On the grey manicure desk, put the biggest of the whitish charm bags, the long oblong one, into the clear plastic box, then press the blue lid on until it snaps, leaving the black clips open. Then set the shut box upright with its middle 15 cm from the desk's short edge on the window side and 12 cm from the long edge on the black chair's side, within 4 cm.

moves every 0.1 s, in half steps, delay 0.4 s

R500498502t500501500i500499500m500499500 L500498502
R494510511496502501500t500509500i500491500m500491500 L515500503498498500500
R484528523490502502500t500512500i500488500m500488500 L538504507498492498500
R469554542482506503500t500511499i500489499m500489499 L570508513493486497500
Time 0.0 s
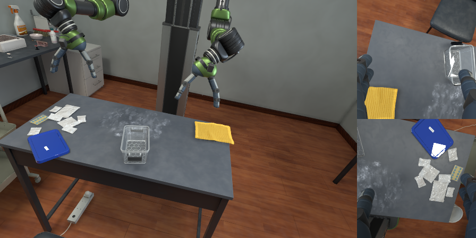C534 R402582437495599484401494490126t500425646i512574647m488574647e422525524 L526583410492591459400492503126t500575645i512426647m488426647e552537519

R454576559474508505500t500510499i500490499m500490499 L599510518491480496500
R444592572469510508500t500511500i500489500m500489500 L620512520489478494500
R439600577465510509500t500512500i500488500m500488500 L630514520490474492500
R439604577465512509500t500512500i500488500m500488500 L634516520488474492500
R437606577465512509500t500512500i500488500m500488500 L634516520488474492500
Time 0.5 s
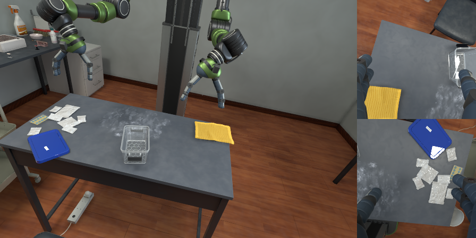C534 R399588440494598479401492492105t500438646i512560647m488560647e423528528 L533584411495590457400493498126t500575645i512426647m488426647e553538521

R437606577465512509500t500512500i500488500m500488500 L634518520489474494500
R437606577465510509500t500512500i500488500m500488500 L636516519488472492500
R439604577465510509500t500512500i500488500m500488500 L636516519488472492500
R441602574467510508500t500503500i500498500m500498500 L634516522490472492500
R449590566471510507500t500511498i500491499m500491499 L634514520490474492500
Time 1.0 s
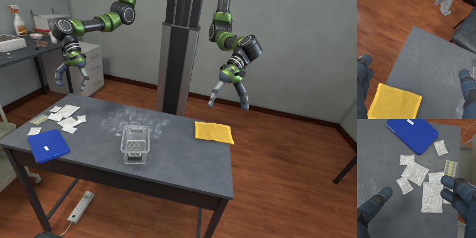C534 R386609455486589457401486503070t500456645i512543647m488543647e425538547 L560587414507587450402497481126t500575645i512426647m488426647e557541530

R459570552477508506500t500502500i500498500m500498500 L634516520490474492500
R474544533485506505500t500511498i500491499m500491499 L632516520488474492500
R485522519t500499500i500500501m500500501 L630516518489474494500
Rt500507499i500494499m500494499 L611514518491476494500
Rt500496501i500502500m500502500 L590510514493482495500
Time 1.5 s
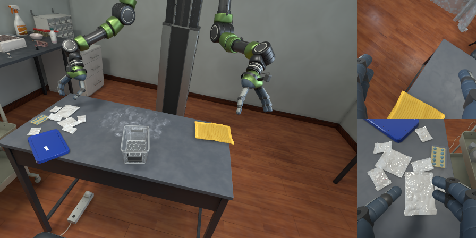C534 R374629469479576438402483513042t500471645i512530646m488530646e424540556 L588590418521582447407499463126t500575645i512426647m488426647e561542535

L559506509495488497500
hold
hold
hold
hold
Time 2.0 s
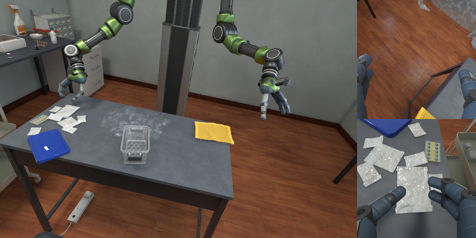C534 R372633472476572435403482516035t500474645i512526646m488526646e421539556 L611593421532577446414500449126t500575645i512426647m488426647e565541535

hold
L501498504
L501496504
hold
R500498502
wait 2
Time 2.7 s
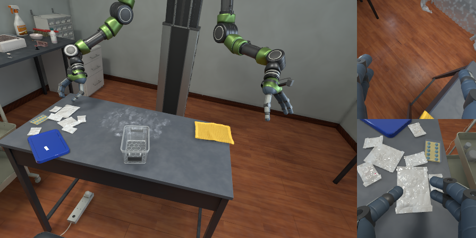C534 R372633472476573435403482516040t500471645i512528646m488528646e421539556 L614593421534577446415500447126t500575645i512426647m488426647e566541535

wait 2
R500496502
Re505510505 Le498508500
hold
Re510522508 Le498518502
Re512524510 Le498520502
Re514530512 L500498502e498524502
Re514532512 L500496502e498526500
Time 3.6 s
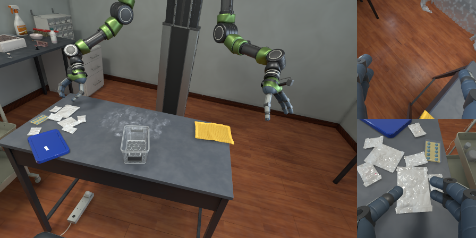C534 R372633472476573435403482516040t500471645i512528646m488528646e422539556 L614593421534577446415500447126t500575645i512426647m488426647e566541535

Re514534512 Le498528500
Re515536514 Le498532500
Re517540513 Le500534500
Re515542514 Le500536500
Re517544513 Le500540498
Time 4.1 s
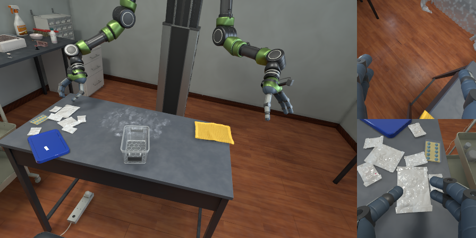C534 R372633472476573435403482516040t500471645i512528646m488528646e424545558 L614593421534577446415500447126t500575645i512426647m488426647e565546535

Re517548513 Le502542498
Re515550514 Le502544498
Re514552512 L500496502e501546496
Re514554512 Le503548495
Re512554512 Le503550493
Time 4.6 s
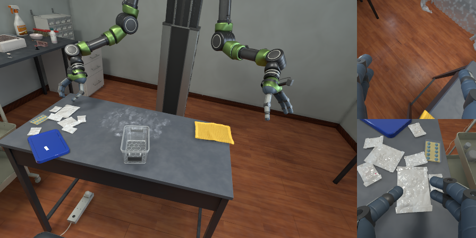C534 R372633472476573436403482516040t500471645i512528646m488528646e428553561 L614593421534577446415500447126t500575645i512426647m488426647e565553535

Re512556510 Le505550493
Re512556508 Le504550491
Re510556508 Le506550491
Re507556507 Le506550489
Re507556505 Le506550489
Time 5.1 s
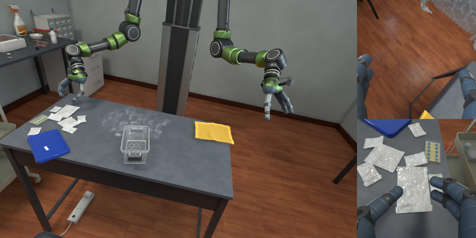C534 R372633472476573436403482516040t500471645i512528646m488528646e431564564 L614593421534577446415500447126t500575645i512426647m488426647e566562534

Re505556505 Le508550486
R500498502e505556503 Le508550486
Re505556503 Le509550484
Re502556502 Le509550484
Re500556500 Le511548482
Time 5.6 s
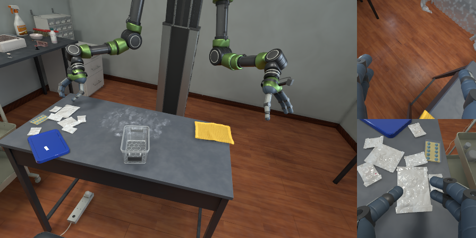C534 R372633472476573435403482516040t500471645i512528646m488528646e433575566 L614593421534577446415500447126t500575645i512426647m488426647e567573533

Re500554500 Le511548482
Re498554498 Le511546482
Re498554498 Le510546480
Re495554497 Le512546479
Re495554497 Le512546477
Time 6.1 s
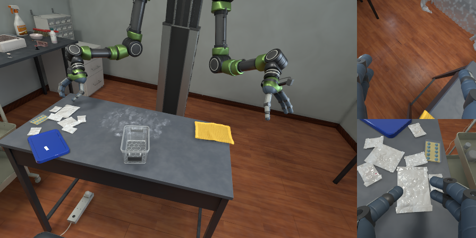C534 R372633472476573436403482516040t500471645i512528646m488528646e434587567 L614593421534577446415500447126t500575645i512426647m488426647e569583529

Re495554495 Le512544477
Re493552495 Le514544477
Re493552493 Le514542477
Re493552493 Le514542475
Re490552492 Le514540475
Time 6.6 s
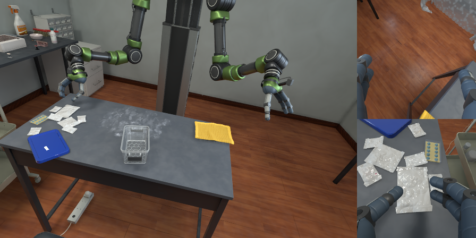C534 R372633472476573435403482516040t500471645i512528646m488528646e434598566 L614593421534577446415500447126t500575645i512426647m488426647e571593525

Re490552492 L500500502e516540475
Re488552490 Le515538473
R500500500e488552490 Le515538473
Re488550488 Le517538470
Re486550488 Le515536473
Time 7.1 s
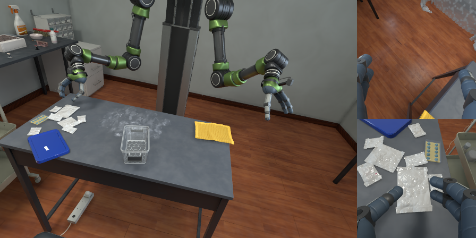C534 R372633472476573435403482516040t500471645i512528646m488528646e432609565 L614593421534577446415500447126t500575645i512426647m488426647e574601521

R500500502e486548488 Le515534473
Re486542488 Le514530475
Re488536490 Le512526477
Re488532490 L498500502e509522482
Re490528492 Le509520482
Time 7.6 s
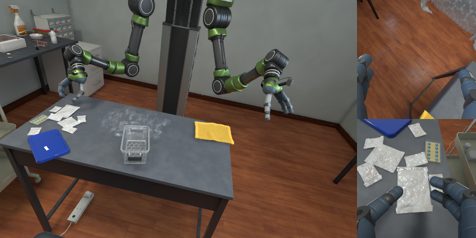C534 R372633472476573436403482516040t500471645i512528646m488528646e430619563 L614593421534577446415500447126t500575645i512426647m488426647e578609515

Re490526492 Le507518484
Re491522494 Le508514486
Re493518493 Le506512489
R500502502 L500500502
Re495514495 Le503510493
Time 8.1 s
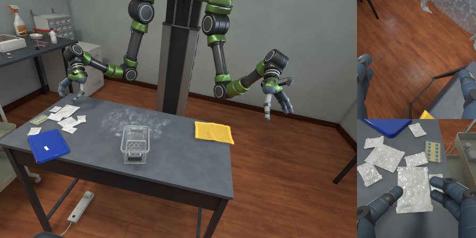C534 R372633472476573435403482516040t500471645i512528646m488528646e427627561 L614593421534577446415500447126t500575645i512426647m488426647e580614510

hold
hold
L500498502
hold
hold
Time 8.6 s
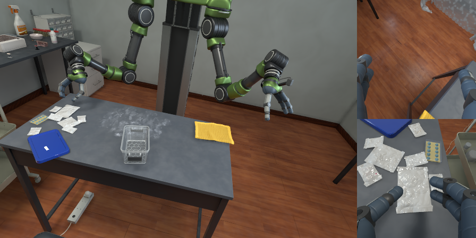C534 R372633472476573435403482516040t500471645i512528646m488528646e426631560 L614593421534577446415500447126t500575645i512426647m488426647e582616508

R495514495502500498500
R491530485504502497500
R487546476505502495500
R487556474505504495500
R490554479
R494548489
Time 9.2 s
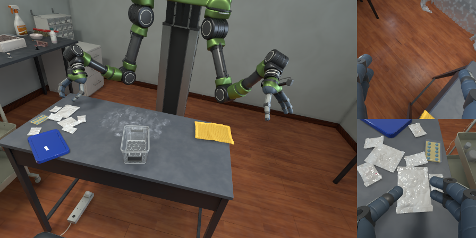C534 R372634472476573436403483516040t500471645i512528646m488528646e426631560 L614593421534577446415500447126t500575645i512426647m488426647e582617508

R497538496
R500532500
R500520502
hold
R498510502502500500500t500499501
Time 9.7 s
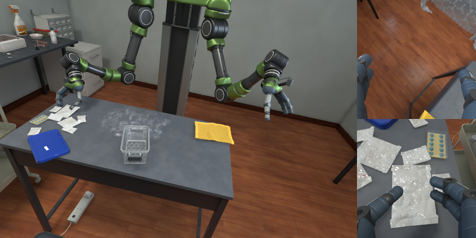C534 R369644467477575438403485517040t500471645i512528646m488528646e425631558 L614593421534577446415500447126t500575645i512426647m488426647e582617508

L498498500500500498500
Rt500498501
R498508502t500497501
hold
Rt500503501i500496500m500496500
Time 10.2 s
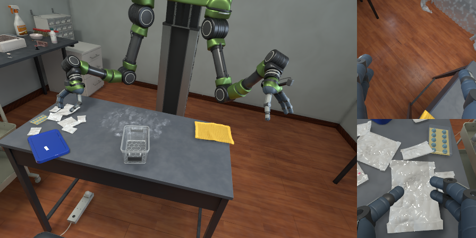C534 R370647467477575438403485517039t500472645i512528646m488528646e426631559 L614593422534577446415500447126t500575645i512426647m488426647e582617508

hold
Rt500503501i500496501m500496501 L498498502
Rt500504501i500496501m500496501
Ri500495500m500495500
Rt500504501i500494500m500494500
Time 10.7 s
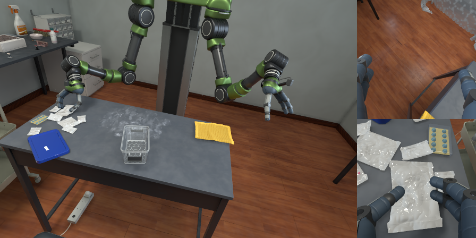C534 R369647467478575438403485517036t500474645i512527646m488527646e426631559 L614593421534577446415500447126t500575645i512426647m488426647e582617508

Rt500504500i500494499m500494499
Rt500504500i500495500m500494500
Rt500504501i500495500m500494500
Rt500504501i500495500m500494500
Rt500504500i500495500m500493499
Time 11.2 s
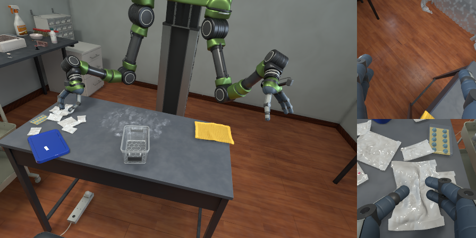C534 R370647467478575438403485517023t500481645i512520647m488521647e426631559 L614593421534577446415500447126t500575645i512426647m488426647e582617508

Rt500505500i500495500m500493499
Rt500504500i500495500m500493499
Rt500504500i500494499m500498499
Rt500504500i500494499
Rt500504501i500495500
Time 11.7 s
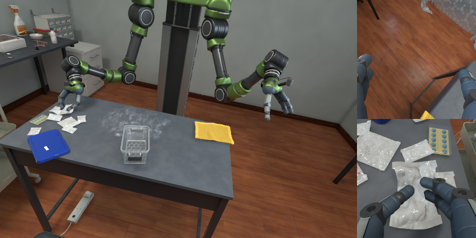C534 R369647467477575438403485517009t500489645i512513647m488516647e426631559 L614593421534577446415500447126t500575645i512426647m488426647e582617508

Rt500504501i500496500
Rt500501500i500494500
Rt500499500i500492499m500499500
Rt500505498i500494498m500496499
Rt500511495i500491495m500491497
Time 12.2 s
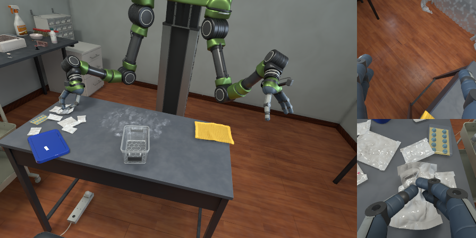C534 R369647467477575438403484517000t500495645i512508647m488515647e426631559 L614593421534577446415500447126t500575645i512426647m488426647e582617508

Rt500517491i500487492m500487495
Rt500516491
hold
R499502504
R502482510
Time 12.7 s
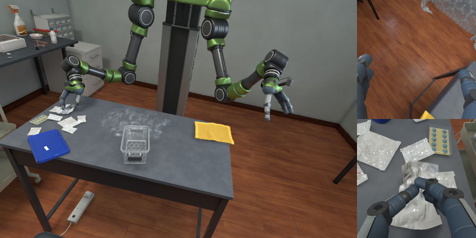C534 R369647467477575438403484517000t500497645i512505648m488514647e426631559 L614593421534577446415500447126t500575645i512426647m488426647e582617508

R507460513
R522436506502500498500
R540426495502498498500
R568434471504494497500
R590450450503492495500
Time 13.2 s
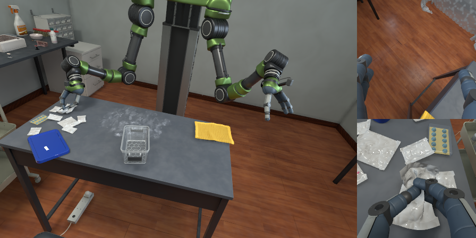C534 R369647467477575438403485517000t500499644i512504646m488513646e426631559 L614593421534577446415500447126t500575645i512426647m488426647e582617508

R604462436505490495500
R609466429505490495500
R611466428505490495500
R613466428505490495500
R613466428505490493500
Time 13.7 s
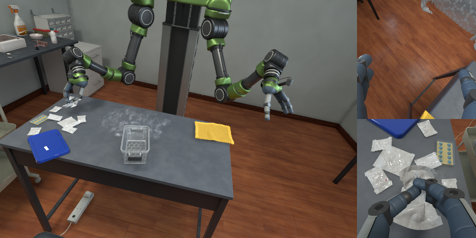C534 R379635464480577439402486515000t500499644i512503646m488512646e425630555 L614593421534576446415500447126t500575645i512426647m488426647e582617508

R613466430505490493500
R611466430505490493500
R611466430505490495500
R611468428505490495500
R611466428503490495500
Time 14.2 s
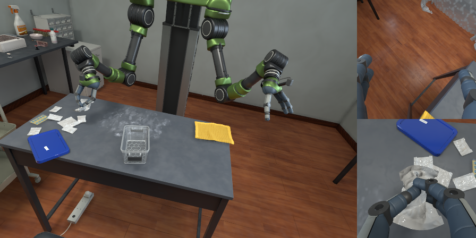C534 R402628449486580442401489508000t500499644i512503646m488513646e428628546 L614593421534577446415500447126t500575645i512426647m488426647e582617508

R611468428503490493500
R611472428503490493500
R613480428505490493500
R613486428505490495500
R613494428505490495500
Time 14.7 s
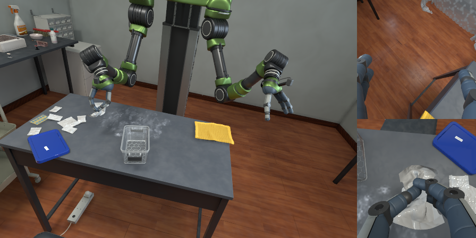C534 R425621434493583444400492501000t500499644i512503646m488513646e432623533 L614593421534577446415500447126t500575645i512426647m488426647e582617508

R613498428505490495500
R609502431505490493500t500513493
R602502436503490493500
R584502448503492495500
R562500462
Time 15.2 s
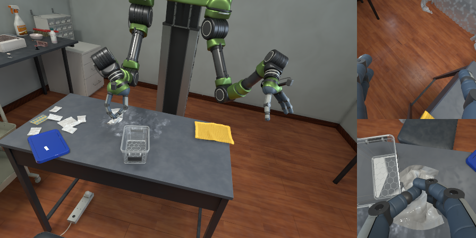C534 R449618418500585447400496493000t500499644i512504646m488513646e439616519 L614593421534577446415500447126t500575645i512426647m488426647e582617508

R535500479
hold
hold
hold
hold
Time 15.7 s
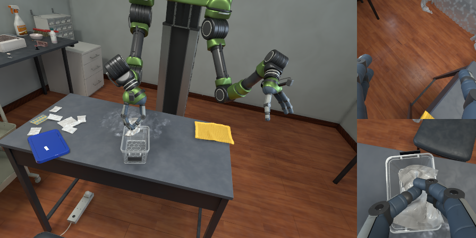C534 R469618405506587450401500487000t500500644i512504646m488514647e446607509 L614593421534577446415500447126t500575645i512426647m488426647e582617508

hold
hold
R496498503
hold
hold
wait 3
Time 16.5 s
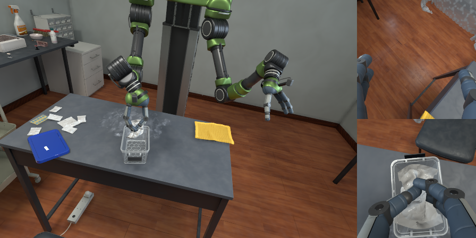C534 R470619404506587450401500487000t500499644i512504646m488513646e447606508 L614593421534577446415500447126t500575645i512426647m488426647e582617508

hold
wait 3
R499516504502500500500
R499538504506500499500
R499558504508498500500
R499568504510498500500
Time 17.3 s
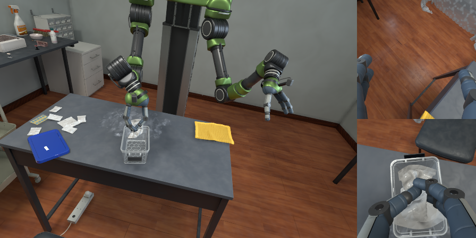C534 R470619404506587450401500487000t500499644i512504646m488513646e447606508 L614593421534577446415500447126t500575645i512426647m488426647e582617508

R499568504511500502500
R499564504510500500500
R498554502508500500500
R498544502506500501500
R498528502
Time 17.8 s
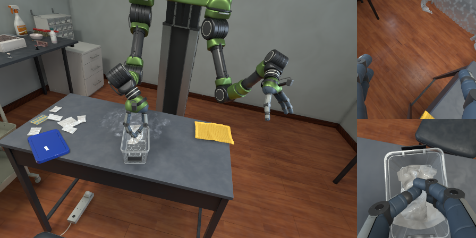C534 R470628404506589455401500486000t500499644i512504646m488513646e447607509 L614593421534577446415500447126t500575645i512426647m488426647e582617508

hold
hold
hold
hold
Ri500489495
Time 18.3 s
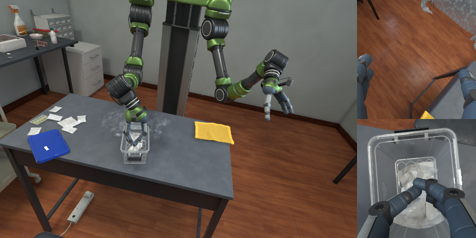C534 R470638405506591459401500487000t500499644i512504646m488513646e447607509 L614593421534577446415500447126t500575645i512426647m488426647e582617508

Rt500506496i500495497m500492497
Rt500493500i500505499m500499499
Rt500484501i500513500m500503500
Rt500483502i500514501m500505501
Ri500510502
Ri500504501
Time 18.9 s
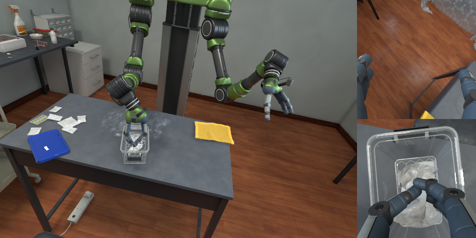C534 R470638405506591459401500487000t500499644i512504646m488513646e447607509 L614593421534577446415500447126t500575645i512426647m488426647e582617508

Rt500495501
R498498502m500504501
R498486502t500496501m500505501
R498468502496500499500
R498450502492500500500t500497501m500505501
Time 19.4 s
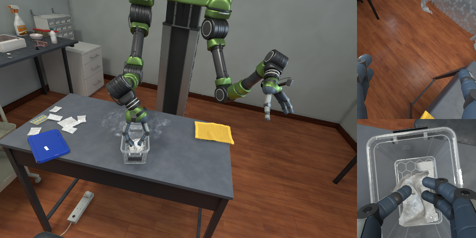C534 R470638405506591459401500487015t500483645i512517647m488515646e447607509 L614593421534577446415500447126t500575645i512426647m488426647e582617508

R499438504489500498500t500501500m500501500
R499428504489500498500m500499500
R498422502489500498500m500498499
R498430502489500498500
R498446502492500500500
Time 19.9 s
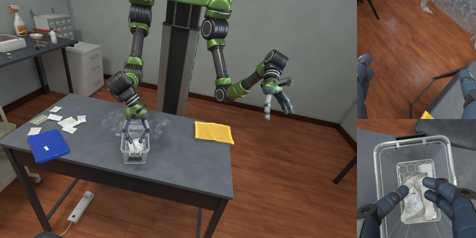C534 R470633405506590457401500487022t500479646i512517647m488519647e447607509 L614593421534577446415500447126t500575645i512426647m488426647e582617508

R498466502
hold
hold
hold
hold
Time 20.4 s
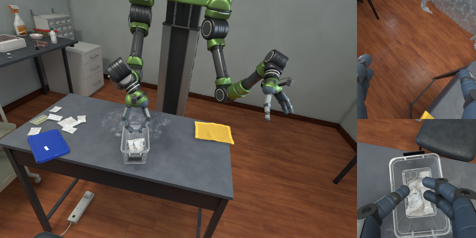C534 R470620405507587451401500487019t500481646i512517647m488517646e447607509 L614593421534577446415500447126t500575645i512426647m488426647e582617508

R476500502498502500500t500492500i500508500m500508500
R449500501498506500500t500484500i500517500m500516500
R413502502496512501500t500477499i500523499m500523500
R386502501496516501500t500475499i500526499m500526500
R370504502496518503500t500474500i500527500m500528500
R364502499496518503500t500474500i500526500m500527500
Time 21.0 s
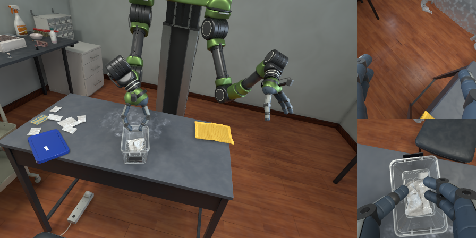C534 R469618405506586450401500487027t500477646i512521647m488521646e446607508 L614593421534577446415500447126t500575645i512426647m488426647e582617508

R362504500496520503500t500475500i500525500m500525500
R360504500494520503500
R360510500494520503500i500509499m500508499
R362514501494520503500
R364524501494520503500
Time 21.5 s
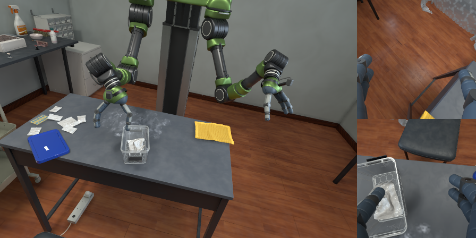C534 R445619404500585448400499498107t500437646i512561647m488561647e438608511 L614593421534577446415500447126t500575645i512426647m488426647e582617508

R364530501494520503500
R366538501497520505500
R367538498497520505500
R372540500496520503500
R378536499494518503500
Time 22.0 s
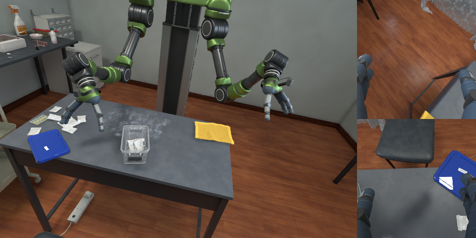C534 R416622404491583445401497513126t500425646i512574646m488574647e427609513 L614593421534577446415500447126t500575645i512426647m488426647e582617508

R398530501494516503500
R423522502496512503500
R456514502
hold
hold
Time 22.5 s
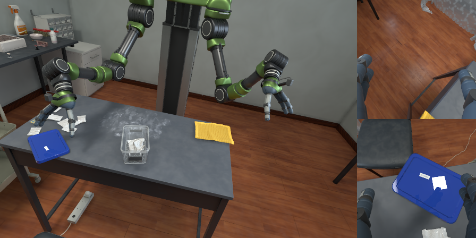C534 R389630403482582445404496526126t500425646i512574646m488574647e418607515 L614593421534577446415500447126t500575645i512426647m488426647e582617508

R498498502
hold
hold
R499518496
R500540490500502500500
R499556486
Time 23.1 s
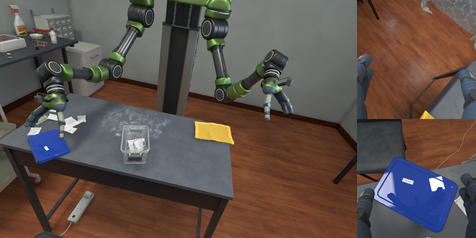C534 R382633403478581445405495530126t500425646i512574646m488574647e414606515 L614593421534577446415500447126t500575645i512426647m488426647e582617508

R500560488
R499552494
R504540497498502500500
R524524498498506500500
R546510493500512500500
R570508491502522502500
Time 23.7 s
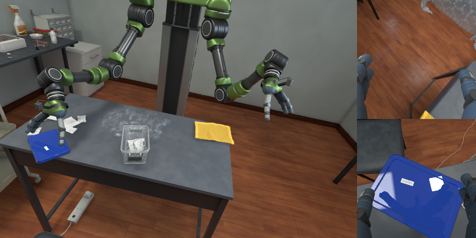C534 R381641401478581446405495531126t500425646i512574646m488574647e415605514 L614593421534577446415500447126t500575645i512426647m488426647e582617508

R581508487502534502500
R579508487502542502500
R571508489502546502500
R561508489503548504500t500500499
R555508490503550504500
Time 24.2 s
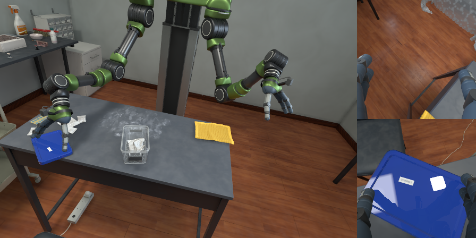C534 R387645400475581446407496536126t500425646i512574646m488574647e418608515 L614593422534576445415500447126t500575645i512426647m488426647e582617508

R549508491503550504500
R545508492503550504500m500501500
R543508492502550502500
R541508492502548502500t500500501
R535508493502544502500
